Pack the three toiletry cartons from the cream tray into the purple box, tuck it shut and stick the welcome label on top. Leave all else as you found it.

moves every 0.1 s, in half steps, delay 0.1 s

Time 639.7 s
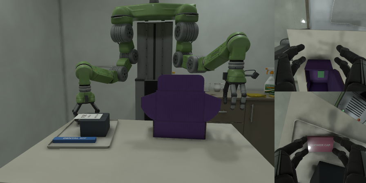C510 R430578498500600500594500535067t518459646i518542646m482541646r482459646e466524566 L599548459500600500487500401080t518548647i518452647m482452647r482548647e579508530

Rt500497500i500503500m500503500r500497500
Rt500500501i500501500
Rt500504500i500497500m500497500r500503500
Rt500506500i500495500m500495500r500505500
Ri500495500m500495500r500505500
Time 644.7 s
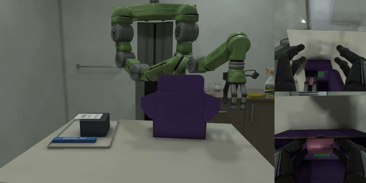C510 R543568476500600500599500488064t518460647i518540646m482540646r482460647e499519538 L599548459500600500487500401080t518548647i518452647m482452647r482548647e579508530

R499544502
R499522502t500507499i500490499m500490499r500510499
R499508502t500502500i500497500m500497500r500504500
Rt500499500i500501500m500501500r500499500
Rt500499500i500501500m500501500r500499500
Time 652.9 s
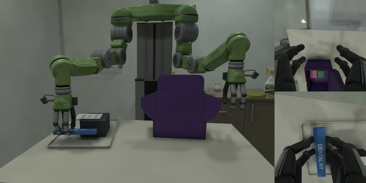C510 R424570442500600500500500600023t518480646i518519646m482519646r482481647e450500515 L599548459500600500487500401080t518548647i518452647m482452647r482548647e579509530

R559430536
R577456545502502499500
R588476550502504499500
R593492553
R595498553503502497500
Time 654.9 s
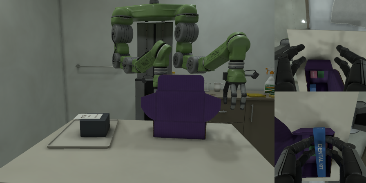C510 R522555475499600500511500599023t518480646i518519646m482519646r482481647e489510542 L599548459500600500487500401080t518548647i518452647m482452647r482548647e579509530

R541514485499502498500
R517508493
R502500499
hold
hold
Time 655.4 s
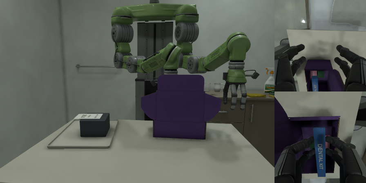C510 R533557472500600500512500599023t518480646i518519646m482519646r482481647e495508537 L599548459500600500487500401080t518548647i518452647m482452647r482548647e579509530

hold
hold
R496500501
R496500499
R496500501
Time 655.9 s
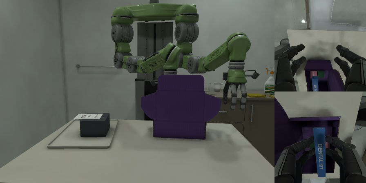C510 R533557471500600500512500599023t518480646i518519646m482519646r482481647e495509537 L599548459500600500487500401080t518548647i518452647m482452647r482548647e579509530

hold
hold
hold
R497508497
R496522493
R495540489
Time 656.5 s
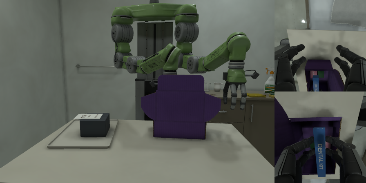C510 R533559471500600500512500599023t518480646i518519646m482519646r482481647e495509537 L599548459500600500487500401080t518548647i518452647m482452647r482548647e579509530

R496554486
R496558493
R498552499
R499536502
R499518502t500507498i500491497m500491497r500511496
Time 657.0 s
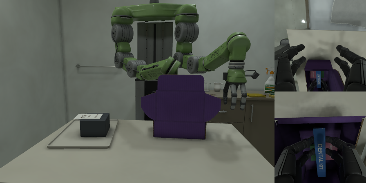C510 R532573468500600501512499599023t518480646i518519646m482519646r482481647e495514535 L599548459500600500487500401080t518548647i518452647m482452647r482548647e579509530

Rt500502499i500497499m500497499r500504499
Rt500499500i500501500m500501500r500499500
Rt500498500i500501500m500501500r500499500
Rt500498500i500501500m500501500r500498500
Rt500498500i500502500m500502500r500498500
Rt500498500i500503500m500503500r500497500
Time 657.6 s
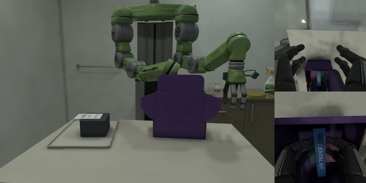C510 R532575468500600500512500599027t518478646i518521647m482521646r482479647e495516536 L599548459500600500487500401080t518548647i518452647m482452647r482548647e579509530

Ri500504500r500497500
Rm500502500
Rt500499500
Ri500501500m500501500
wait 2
R496500501 L497498503
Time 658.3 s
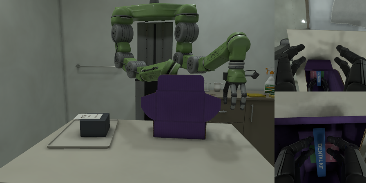C510 R532575468500600500512500599034t518475646i518525647m482525646r482475647e495516536 L599548459500600500487500401080t518548647i518452647m482452647r482548647e579509530

R492500502 L492498502 B499502500
R488498501 L488498501 B499505500
R484498500 L484498500 B498507500
R482498501 L481498499 B497509500
R477500500 L477498498 B497511501
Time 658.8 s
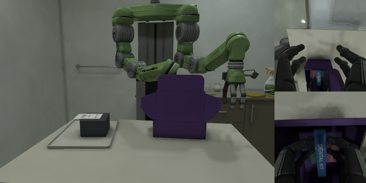C510 R532575468500600500512500599034t518475646i518525647m482525646r482475647e496516536 L598548459500600500487500401080t518548647i518452647m482452647r482548647e580509530

R473498499 L475498499 B497513501
R470498498 L470500498 B496514500
R470500496 L468500498 B495514500
R468498496 L469498500 B496514500
R468498498 L468498498 B496515501
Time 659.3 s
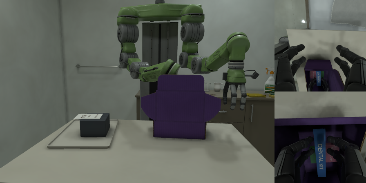C510 R532575468500600500512500599034t518475646i518525647m482525646r482475647e500517538 L599548459500600500487500401080t518548647i518452647m482452647r482548647e585510531

R468498498 L468498498 B496514501
R473500499 L472498497 B496513500
R475498501 L475498499 B497511500
R477500500 L475498499 B497510500
R481500499 L481498499 B497508501
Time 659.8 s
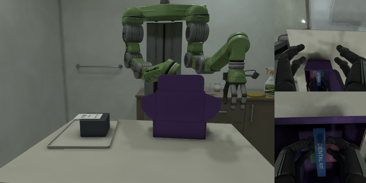C510 R532574468500600500512500599034t518475646i518525647m482525646r482475647e504517540 L599548459500600500487500401080t518548647i518452647m482452647r482548647e590510531

R485498500 L486496502 B498506500
L492496502 B499503500
R496498501
hold
hold
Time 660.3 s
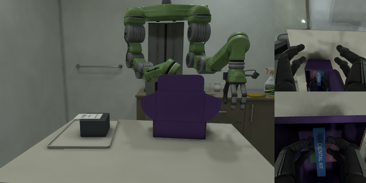C510 R532575468500600500512500599034t518475646i518525647m482525646r482475647e506517541 L599548459500600500487500401080t518548647i518452647m482452647r482548647e592510532

hold
hold
R499482504 L499494502
R499460504t500502500i500497500m500497500r500503500 L499488502
R499436511t500504500i500496500m500496500r500504500 L499482502498500501500
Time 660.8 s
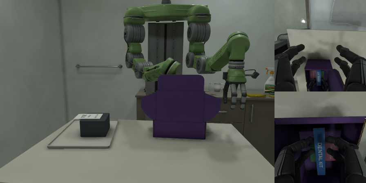C510 R532572468500600500512500599034t518475646i518525647m482525646r482475647e506517541 L599547459500600500487500401080t518548647i518452647m482452647r482548647e592510532

R496416518t500501500i500497499m500497499r500504499e501486502 L497478503498500499500e499482504
R487408522t500505499i500492498m500492498r500509498 L497474503496500499500
R475410521501500498500t500500501i500499500m500499500r500502500 L497476503494500500500
R456418520501500496500t500503499i500495499m500496499r500505499 L497476503492500500500
R442424516500500494500t500500501i500502501m500502501r500496501 L494474502489500499500
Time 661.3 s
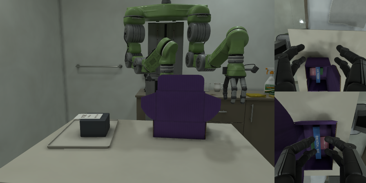C510 R528550472501600499512500599024t518479646i518519646m482519646r482482646e504510543 L598542459500600496487496401080t518548647i518452647m482452647r482548647e592506533

R432428510500500492500i500502501m500502501 L494474502489500499500
R428432503500500492500r500496501 L492476500490500501500
R430438486500500492500 L492478500490500503500
R437450465500500494500 L491478498492500502500t500497500i500503500m500503500r500497500
R455468440500502494500 L491478496495500504500t500491500i500508500m500508500r500492500
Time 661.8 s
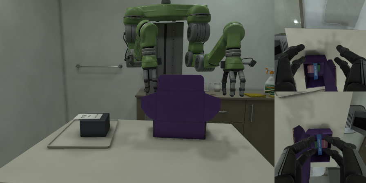C510 R511532471509600499512500599025t518479647i518520647m482520646r482479647e497499544 L597535458500599486487486402080t518548647i518452647m482452647r482548647e592507535

R471486425 L488480495t500488500i500512500m500512500r500488500
R484496434499500498500 L488482495499500502500t500490500i500512500m500512500r500488500
R494500454e498486461 L486484494499502504500t500489500i500512500m500512500r500488500e499496496
R499502480 L482484496t500488500i500512500m500512500r500488500
L481484497501500504500t500487500i500512500m500512500r500488500
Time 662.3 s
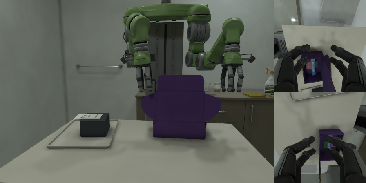C510 R505529455512599500512499599025t518479647i518520647m482521646r482479647e494492529 L593531455497599484487484402048t518532647i518468647m482468647r482532647e591505534

L480488495501500504500t500495499i500507499m500507499r500493499
L481492493501500504500t500484494i500523492m500523492r500477492
L481494491t500498500i500503500m500503500r500497500
L479496491501500504500t500489497i500514496m500514496r500486496
R501498502 L477496492501500504500t500505502i500492503m500492503r500508503
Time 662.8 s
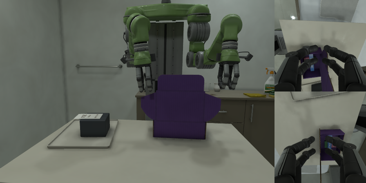C510 R505529455512599499513500599025t518479647i518520647m482521646r482479647e494492529 L589528454494599485487485402013t518516644i518487643m482487643r482513643e590503531

L479496493501500504500
L479496493503500503500i500491503m500491503r500509503
L479498493507502504500
L478500489509502504500t500501501
L478500489509500504500
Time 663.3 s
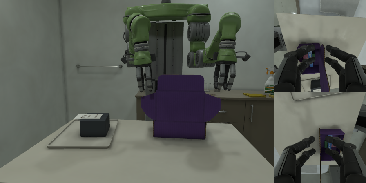C510 R505529455512599499513500599025t518479647i518520647m482521646r482479647e494492529 L582528450490599490487489401025t518521646i518479646m482479646r482521646e589500527

L479500491509500502500
L479498491511500501500
L479500493509500502500
L479502493507500502500
L484502496504500501500
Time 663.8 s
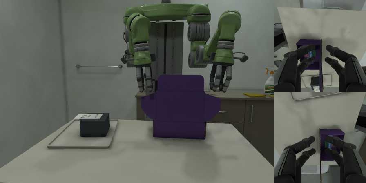C510 R505529455512599499513500599025t518479647i518520647m482521646r482479647e494492529 L577529447488599499487498401026t518521647i518479647m482479647r482521647e587495520

L489502497502500501500
hold
hold
hold
hold
hold
